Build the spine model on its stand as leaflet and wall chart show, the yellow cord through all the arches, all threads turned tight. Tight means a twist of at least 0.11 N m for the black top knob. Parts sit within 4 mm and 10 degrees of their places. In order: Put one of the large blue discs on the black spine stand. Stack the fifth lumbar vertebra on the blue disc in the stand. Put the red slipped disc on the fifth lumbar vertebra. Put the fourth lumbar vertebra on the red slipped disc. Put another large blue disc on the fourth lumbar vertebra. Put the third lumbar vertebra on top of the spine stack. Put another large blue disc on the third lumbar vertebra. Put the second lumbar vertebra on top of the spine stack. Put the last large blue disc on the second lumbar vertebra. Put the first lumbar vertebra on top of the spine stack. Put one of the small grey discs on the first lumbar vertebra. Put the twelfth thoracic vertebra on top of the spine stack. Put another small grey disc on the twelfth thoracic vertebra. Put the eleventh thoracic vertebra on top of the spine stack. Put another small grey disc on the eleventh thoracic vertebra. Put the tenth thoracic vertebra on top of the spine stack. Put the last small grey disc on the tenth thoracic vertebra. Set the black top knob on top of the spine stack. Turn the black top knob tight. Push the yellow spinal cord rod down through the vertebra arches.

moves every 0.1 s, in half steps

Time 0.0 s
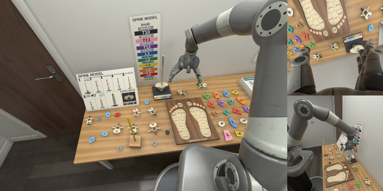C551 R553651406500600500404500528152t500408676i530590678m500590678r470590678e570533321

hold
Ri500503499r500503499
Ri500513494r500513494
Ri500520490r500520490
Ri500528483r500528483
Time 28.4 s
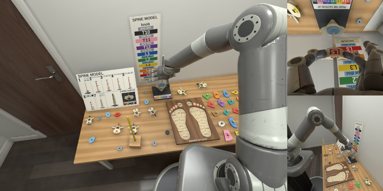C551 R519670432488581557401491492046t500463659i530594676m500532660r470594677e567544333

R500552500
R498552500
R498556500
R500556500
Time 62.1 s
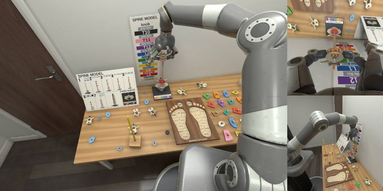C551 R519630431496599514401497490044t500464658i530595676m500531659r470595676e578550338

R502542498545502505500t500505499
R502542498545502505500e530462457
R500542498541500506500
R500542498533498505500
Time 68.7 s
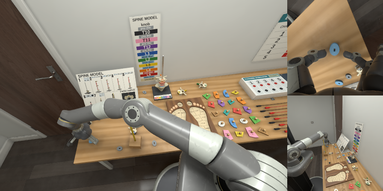C551 R393709333499600501414499552047t500463660i530624657m500534662r470622660e486607317

R500530500t500501500i500499501m500498498r500502498
R500520500t500500497i500501499m500501499r500505496
R500510500
Rt500500499i500501499r500503497
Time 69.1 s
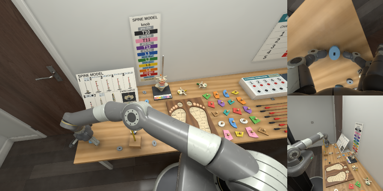C551 R393714333499600501414499552045t500464658i530624658m500532660r470623659e485610316

hold
hold
Rt500507500m500492500
Rt500511500m500488500
Rt500511500m500488500
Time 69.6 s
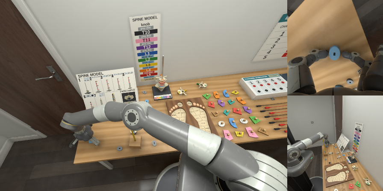C551 R393714333499600501414498552035t500469658i530624657m500527660r470624657e485610316

Rt500508500m500498500
Rt500499499i500499501m500499498r500498502
Rt500499498i500493506m500495496r500493506
hold
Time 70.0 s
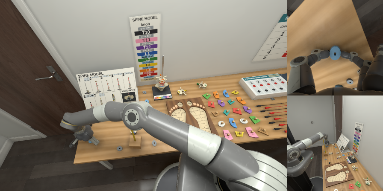C551 R393714333499600501414498552031t500471658i530623659m500526660r470622659e485610317

R500496500t500502499i500492506m500494498r500492506
R500494500i500492506r500492506
R500492500t500504499i500492506m500496500r500492506
R502494500i500492505r500492505
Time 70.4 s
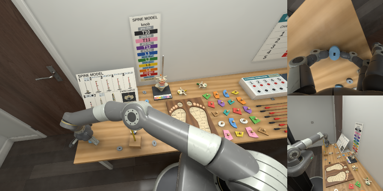C551 R393713333499600501414498552030t500471658i530613666m500524659r470613666e485609317

Rt500504499i500492505r500492505
Ri500492505m500495499r500492505
R500500498i500492505m500494498r500492505
hold
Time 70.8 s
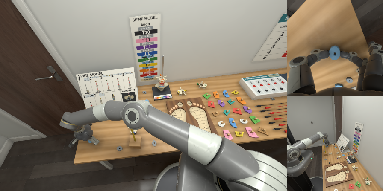C551 R393712333498600501414498552030t500471658i530604672m500524660r470607671e485609317

R502494498
R504480499
R506454501
R510420502498504500500r500498501
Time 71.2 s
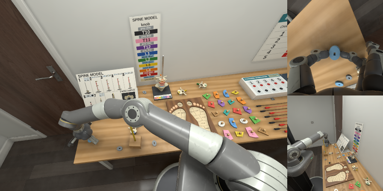C551 R393708333498600501414498552030t500471658i530600674m500524660r470601674e486604318

R521396507500512500500e530422526
R538384512500522498500
R555384518498530498500
R572390521498538498500i500499500r500498501
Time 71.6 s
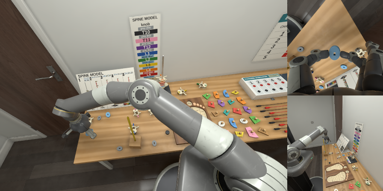C551 R401684335498600502423497564030t500471658i530600674m500524660r470600674e496584324

R587402527498546498500
R598412530500552498500e587408527
R606422532500558498500i500498501
R612432532498562498500
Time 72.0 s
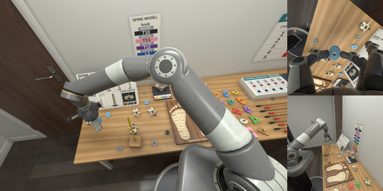C551 R421664342498600503453497588030t500471658i530599675m500524660r470599675e515562330

R616440533498564498500
R618444533498564498500
R620448532498566498500
R622450532498568498500e591436474
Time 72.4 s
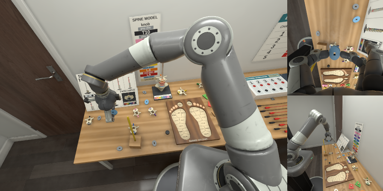C551 R447652349499600503500497600030t500471658i530597675m500524660r470599675e537544327

R622452532498568498500e588440466
R624452530498568498500e582440453
R624452528498568498500
R623452526498568498500
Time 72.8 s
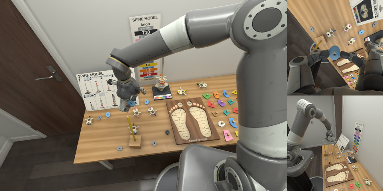C551 R474641355500600502549498587030t500471658i530597675m500524660r470599675e556530317

R623450524498568498500
R623450522498568498500
R625450521498566498500
R625452521498566498500
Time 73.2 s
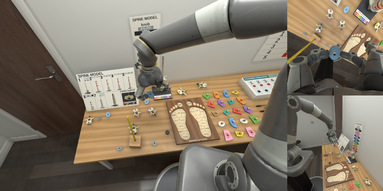C551 R501631360500600501586499552030t500471658i530597675m500524660r470599675e565520297

R624452518498568498500
R624452516500566498500
R625452513500566498500
R627454511498566498500
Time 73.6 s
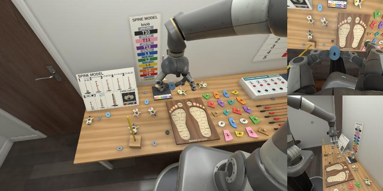C551 R528620363501600501600499504030t500471658i530597675m500524660r470599675e565515279

R627454511498564498500
R627456511498562498500
R627458507498560498500
R628458505500560498500
